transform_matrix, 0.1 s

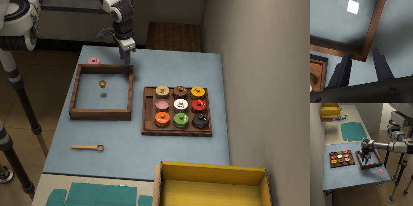R 587 93 94, 0 -1 -100, -36 93 -1, 36. Base. Camera 573 -955 1026, 9 65 -75, 99 -11 2
matrix: -0.933 -0.361 0.002 0.587 -0.361 0.933 -0.011 0.093 0.002 -0.011 -1.000 0.094; gripper: 0.036
base: 0.000 0.000 0.000

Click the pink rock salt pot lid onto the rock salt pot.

matrix: -0.933 -0.361 -0.002 0.553 -0.361 0.933 -0.009 0.131 0.005 -0.007 -1.000 0.090
